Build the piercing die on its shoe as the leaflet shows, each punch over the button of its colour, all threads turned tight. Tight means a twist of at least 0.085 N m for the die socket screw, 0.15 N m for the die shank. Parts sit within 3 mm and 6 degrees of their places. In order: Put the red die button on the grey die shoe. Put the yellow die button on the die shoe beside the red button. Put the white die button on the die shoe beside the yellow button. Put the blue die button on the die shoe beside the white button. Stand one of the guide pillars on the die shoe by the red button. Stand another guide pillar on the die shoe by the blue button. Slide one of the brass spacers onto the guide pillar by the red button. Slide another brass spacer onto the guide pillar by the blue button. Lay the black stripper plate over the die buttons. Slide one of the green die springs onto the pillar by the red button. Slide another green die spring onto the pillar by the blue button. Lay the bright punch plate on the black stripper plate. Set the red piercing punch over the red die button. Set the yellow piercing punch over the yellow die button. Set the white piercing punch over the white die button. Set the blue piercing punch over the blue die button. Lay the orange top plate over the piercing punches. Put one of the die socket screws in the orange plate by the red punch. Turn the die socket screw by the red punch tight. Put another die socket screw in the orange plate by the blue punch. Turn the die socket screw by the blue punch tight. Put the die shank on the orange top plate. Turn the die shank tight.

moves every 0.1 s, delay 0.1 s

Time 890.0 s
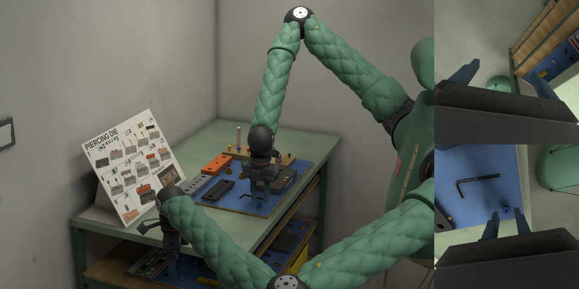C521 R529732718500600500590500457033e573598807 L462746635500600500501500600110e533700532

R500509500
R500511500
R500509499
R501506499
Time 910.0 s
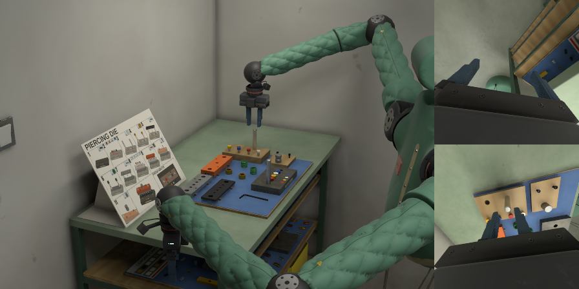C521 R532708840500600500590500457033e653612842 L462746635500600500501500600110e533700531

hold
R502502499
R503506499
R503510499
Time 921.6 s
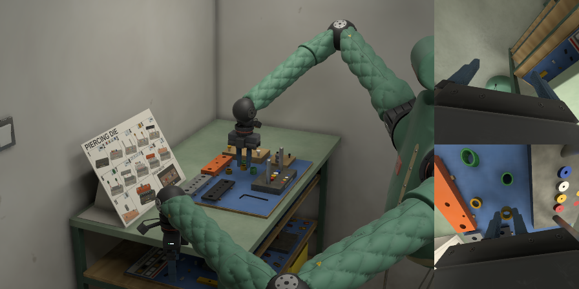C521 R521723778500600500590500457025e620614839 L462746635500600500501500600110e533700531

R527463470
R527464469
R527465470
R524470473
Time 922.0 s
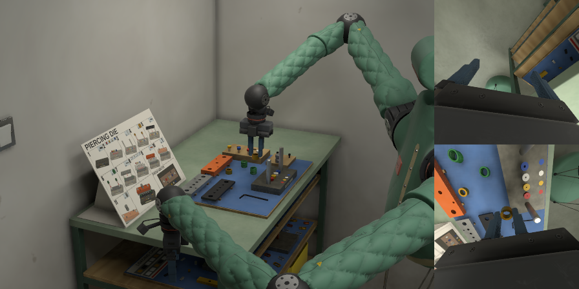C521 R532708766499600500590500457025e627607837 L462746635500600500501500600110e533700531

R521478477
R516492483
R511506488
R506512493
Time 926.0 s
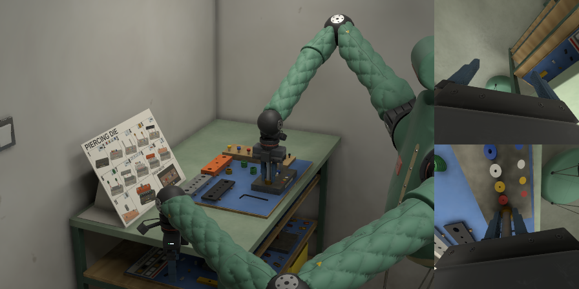C521 R540731756500600500590500457025e614610836 L462746635500600500501500600110e533700531

hold
hold
hold
R502498499
hold
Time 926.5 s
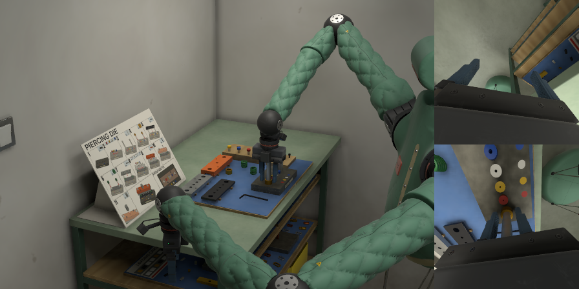C521 R540731756500600500590500457036e613610835 L462746635500600500501500600110e533700532

hold
hold
R501493500
R501487500
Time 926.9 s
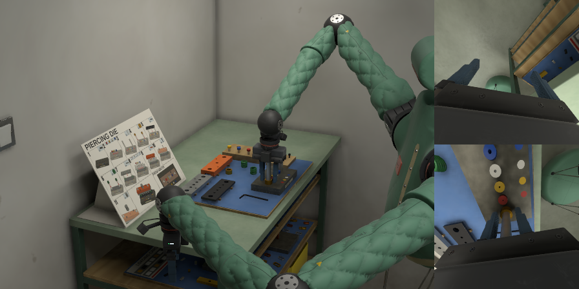C521 R540730756500600500590500457036e614610836 L462746635500600500501500600110e533700532

R501477499
R501467499
R501457499
R501453500
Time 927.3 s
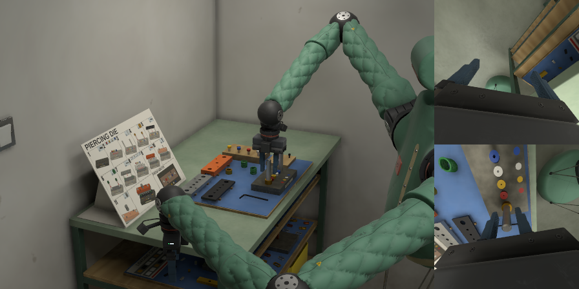C521 R540718756500600500590500457036e621607836 L462746635500600500501500600110e533700531

R496458505500497500500
R489471512500491500500
R480489521500481500500
R473504529500470500503
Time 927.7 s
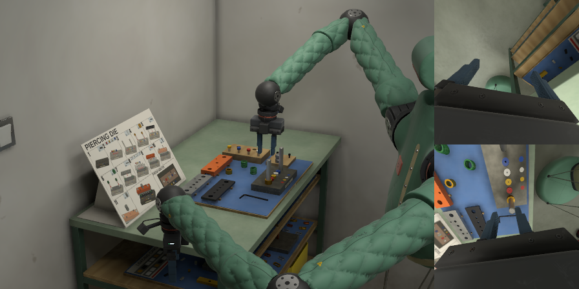C521 R535705761500600500596500471036e627607838 L462746635500600500501500600110e533700532

R468512534500464500500
R466513536501461500504
R466513536501461500500
R466513536501460500500
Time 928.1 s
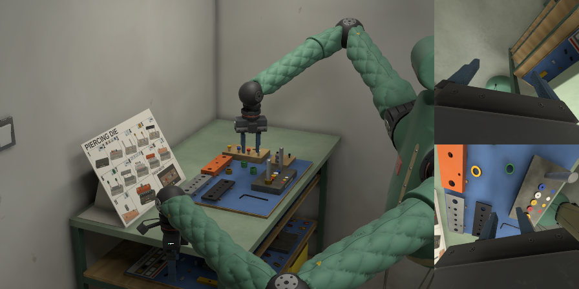C521 R521711777501600500597499526040e623616841 L462746636500600500501500600110e533700532

R466514536500460501500
R468515534500462501500
R474519528500470501500
R483523518501482501503
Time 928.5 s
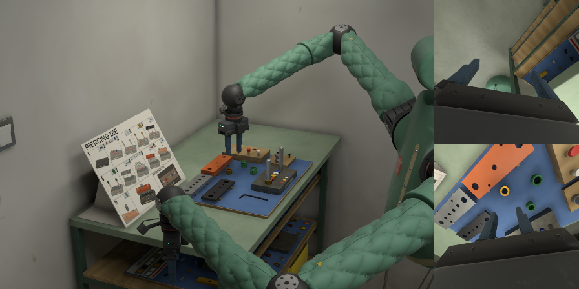C521 R507719791501600499570500571040e617621841 L462746636500600500501500600110e533700531

R492526509501491501500
R498528503
R501521500
R501513500
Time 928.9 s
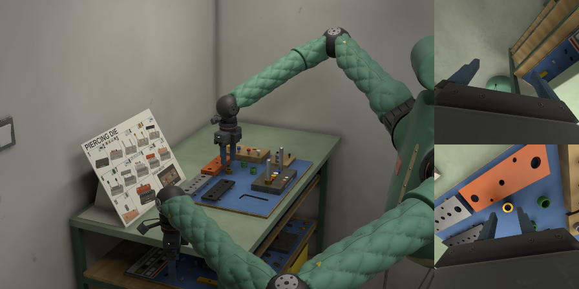C521 R505730794500600500564500577043e612623840 L462746635500600500501500600110e533700531

R501505500
hold
hold
hold
hold
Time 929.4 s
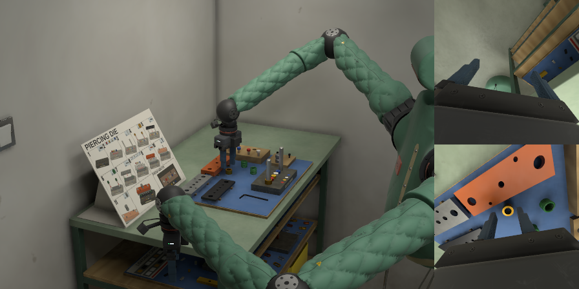C521 R505732794500600500565500576043e611624840 L462746635500600500501500600110e533700531

R503503499
R504507500
R504510501
R502509500
R501505499
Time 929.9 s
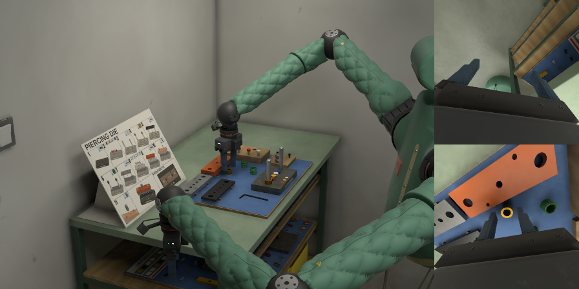C521 R506736794500600500565500576043e610625840 L462746635500600500501500600110e533700531

hold
hold
R502497499500500500460
R502498500500500500460
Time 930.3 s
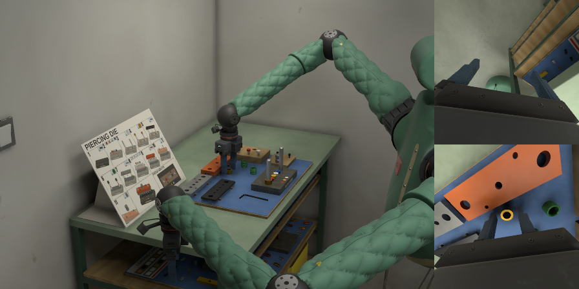C521 R506737794500600500565500576043e610625840 L462746635500600500501500600110e533700531

R501498500500500500460
R501498500500500500476
hold
hold
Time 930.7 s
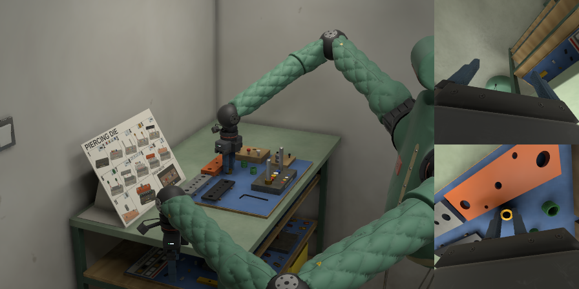C521 R506737794500600500565500576023e610625840 L462746635500600500501500600110e533700531

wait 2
R501493499
R503486499500501500500
R508475498500505500500
R516468497500510500500
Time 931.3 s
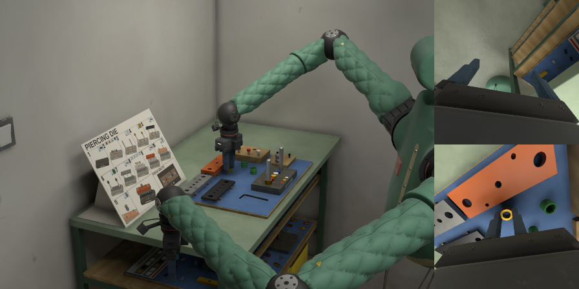C521 R507732794500600500567500574023e613625841 L462747636500600500501500600110e533700531

R525468495501518500500
R533473495501525500500
R534477495500526500500
R529482495500522499500
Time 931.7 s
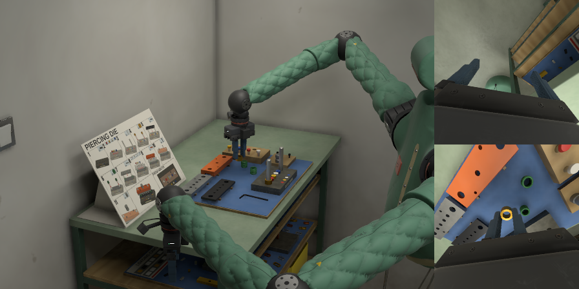C521 R519721792499600500587501550023e628630846 L462746635500600500501500600110e533700531

R526485496500520499500e519514507
R524485497500519499500e518523508
R524486497500518500500e517527507
R524486498500516500500e514515503
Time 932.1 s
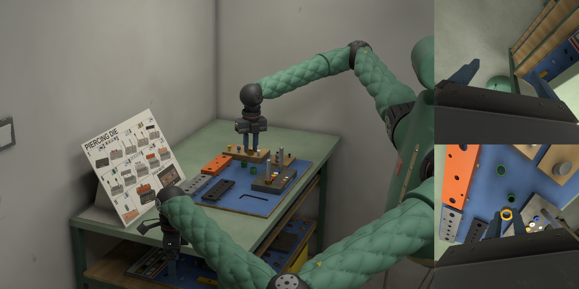C521 R528715790500600500597500524023e639642850 L462746635500600500501500600110e533700531

R522488497500514499500e510491499
R521487497500514499500e510472496
R520487497501515500500e510471495
R519487497500514500500e509478495
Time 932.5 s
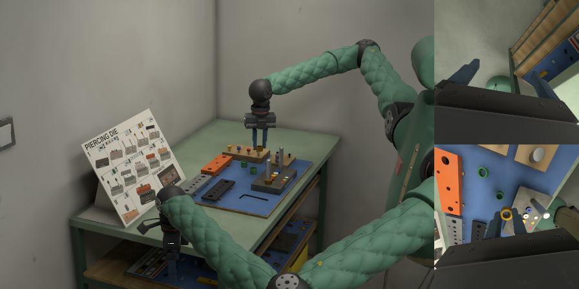C521 R536711789500600500600500502023e646633848 L462746635500600500501500600110e534700531

R524485496500518500500e513474493
R535480495500527500500e525461488
R538480494500528500500e527461486
R533487494500522500500
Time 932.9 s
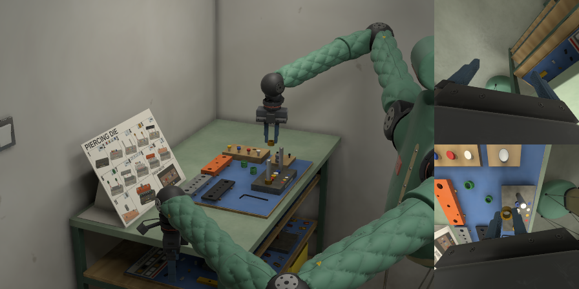C521 R549704787500600500595501469023e658615843 L462746636500600500501500600110e533700531

R522498496500514500500
R510507498
R503508499
R501504499
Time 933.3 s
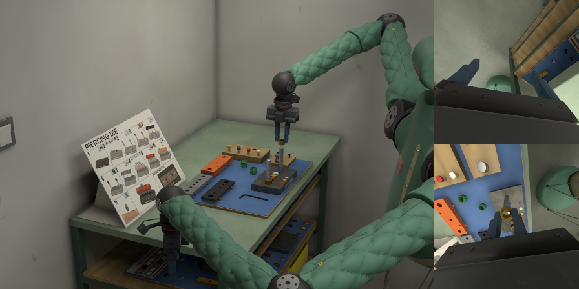C521 R554706786500600500590500457023e662611841 L462747635500600500501500600110e533700532

R502499499500500500500
hold
hold
hold
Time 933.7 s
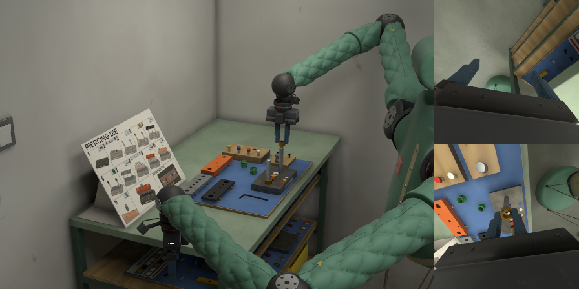C521 R554706786500600500590500457023e662611840 L462746635500600500501500600110e533700532

hold
hold
hold
R500498499
hold
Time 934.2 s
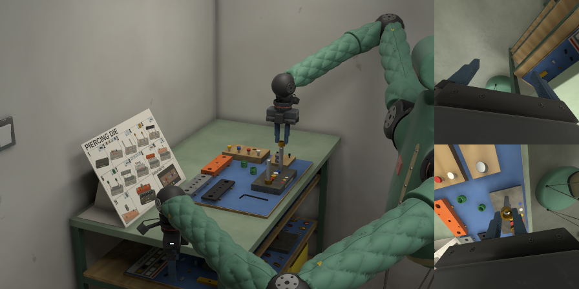C521 R554706786500600500590500457023e661611841 L462746636500600500501500600110e533700532

hold
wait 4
R502499499
R502501499
R501502499
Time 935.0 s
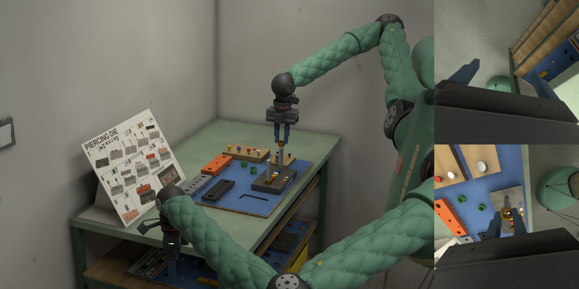C521 R554706786500600500590500457023e661611841 L462746635500600500501500600110e533700532

R501503499
R501503500
R502503500
R502502499
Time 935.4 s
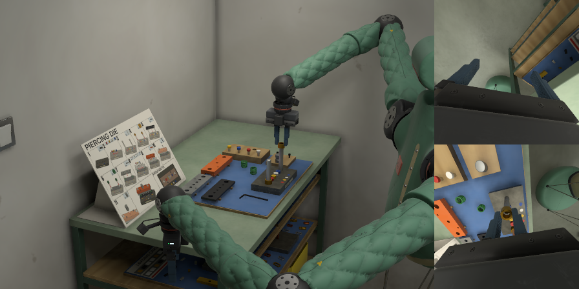C521 R554708786500600500590500457023e661612841 L462746636500600500501500600110e533700532

hold
R501498499
hold
hold
R501503499
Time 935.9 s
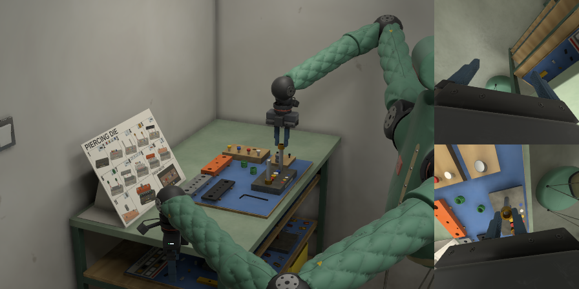C521 R554709786500600500590500457023e660612841 L462746635500600500501500600110e533700532

R501508499
R501517500
R501524500
R502530499
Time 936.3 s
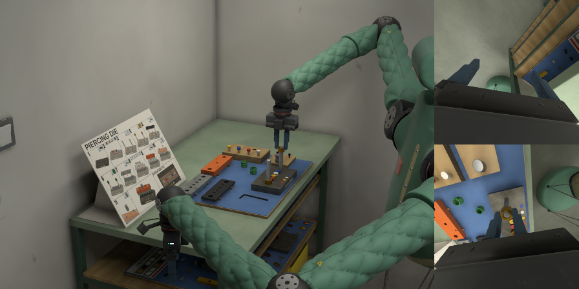C521 R554715786500600500590500457023e658615843 L462746635500600500501500600110e533700532

R502532499
R501527499
R501520499
R501513500
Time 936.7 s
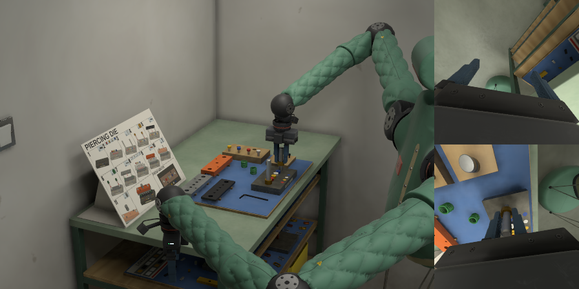C521 R554728786500600500590500457023e653622845 L462746636500600500501500600110e533700532

R501507499
R501502499
hold
hold
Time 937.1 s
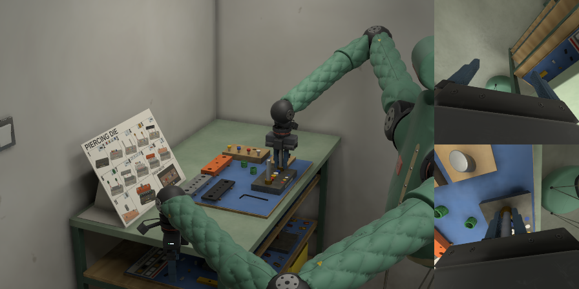C521 R554731786500600500590500457023e653623846 L462746635500600500501500600110e533700532

R501499500500500500513
hold
hold
hold
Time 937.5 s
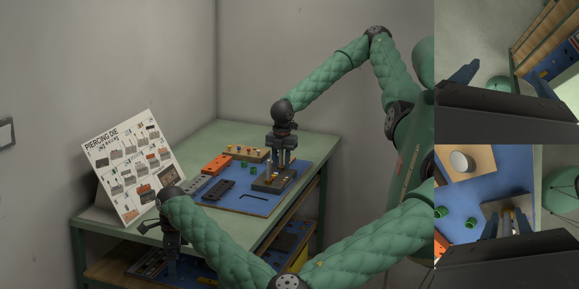C521 R554731786500600500590500457036e653623846 L462746635500600500501500600110e533700532

hold
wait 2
R501493499
R501487499
R502478499
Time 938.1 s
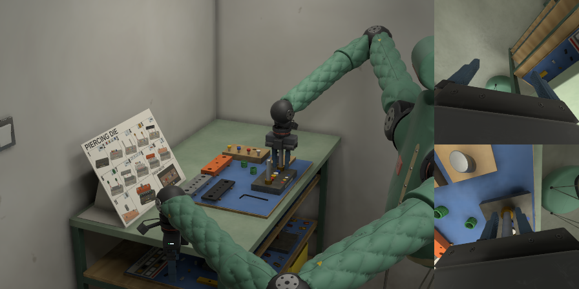C521 R554730786500600500590500457036e653622845 L462746636500600500501500600110e533700532

R502469499
R501458499
R499454498
R493460495e497498500
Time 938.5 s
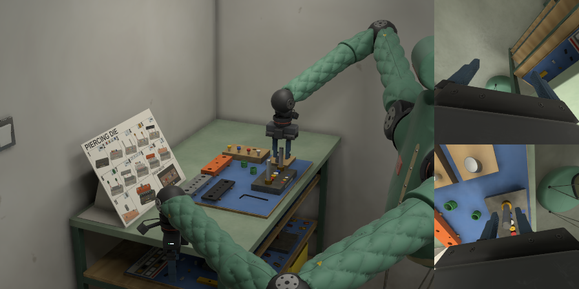C521 R554716786500600500590500457036e659614842 L462746635500600500501500600110e533700531

R486473490500500500507e483513506
R480489486e470529511
R477501485e463540514
R476506484500500500509e460555516
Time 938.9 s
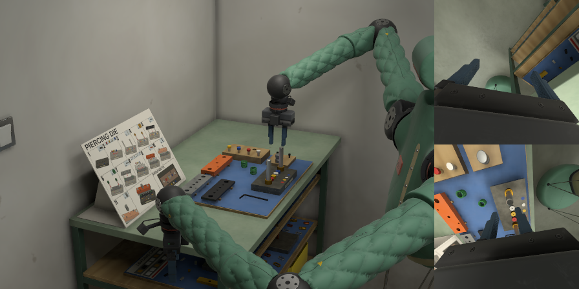C521 R549707782500600500590500457040e654618844 L462746635500600500501500600110e533700532

R481505486e466542511
R485504489e471510501
R487501490e472481493
R487502489e471467488
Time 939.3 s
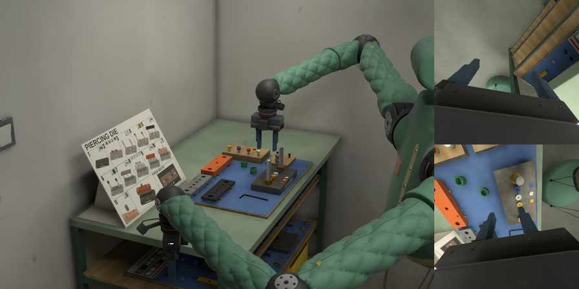C521 R538710777500600500590500457049e639629847 L462746636500600500501500600110e533700531

R486503489e470462485
R484504489500500500506e466459481
R478505485e457458476
R472507481e449464474
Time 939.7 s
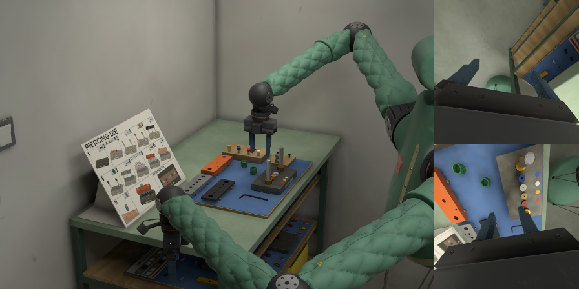C521 R532711773501600501590500457049e630616842 L462746635500600500501500600110e533700531

R466509477499500501506e443474473
R462510475e440481471
R458511472500500501506e436485468
R458511472e438491467
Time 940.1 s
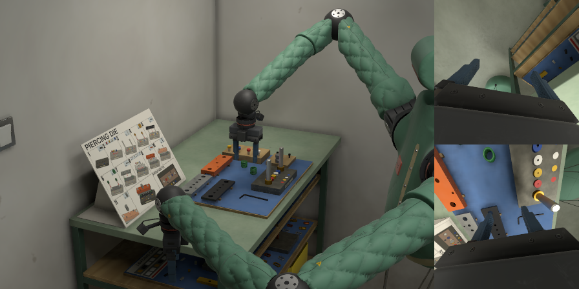C521 R515717763501600500590500457067e603602828 L462746635500600500501500600110e533700532

R460512474500500501505e442496468
R465514477e448501471
R473518482e455506476
R484522489e466511484
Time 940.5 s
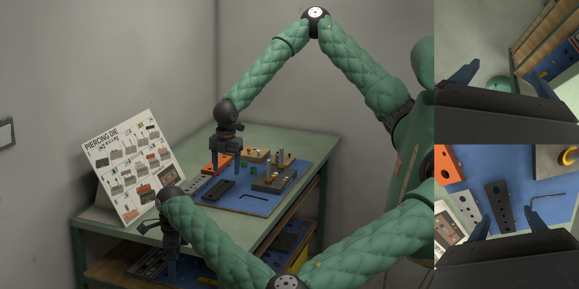C521 R499723752501600501590500457072e583601817 L462746635500600500501500600110e533700532

R493522495e475512489
R499515499e483510493
R501507500e488507495
R501502500e490505496
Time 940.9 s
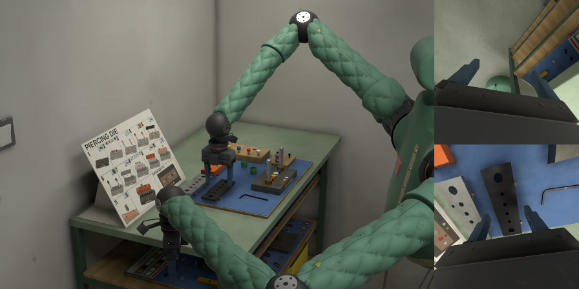C521 R496732750500600500590500457072e578603815 L462746636500600500501500600110e533700531

Re492504497
R501498499
hold
hold
R501501500
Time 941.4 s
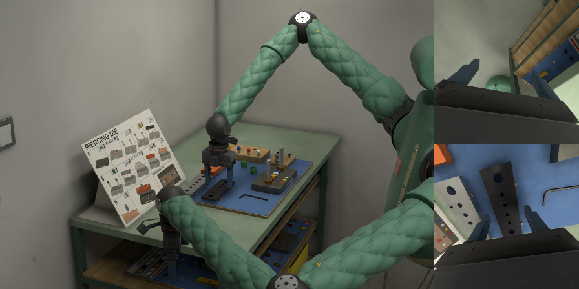C521 R496732750500600500590500457072e577603815 L462746635500600500501500600110e533700531

R501504500
R501508499
R500511499
R500509499
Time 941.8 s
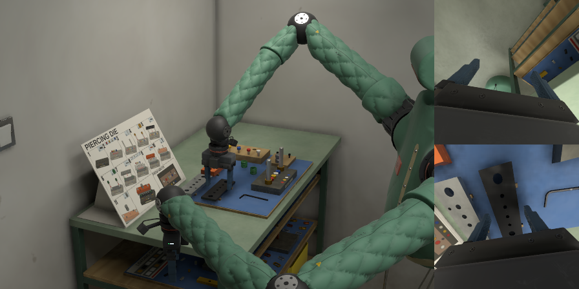C521 R496735751500600501590500457072e576604814 L462746635500600500501500600110e533700531

R501506500
hold
R501499499
R501498499500500500460
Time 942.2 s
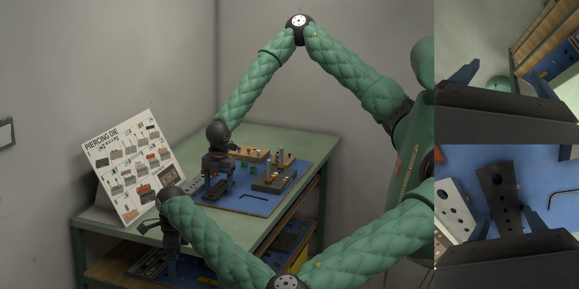C521 R495738751500600500590500457072e575606814 L462746636500600500501500600110e533700531

R501498499500500500460
R501498499500500500460
R501498499500500500460
R501498499500500500490
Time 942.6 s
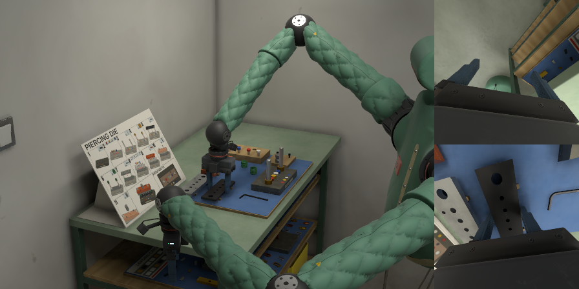C521 R495738751500600500590500457056e575606814 L462746635500600500501500600110e533700531

R501498499500500500490
R501498499500500500490
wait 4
R501494499
R501488499
R502476500
R506466501
R517460505
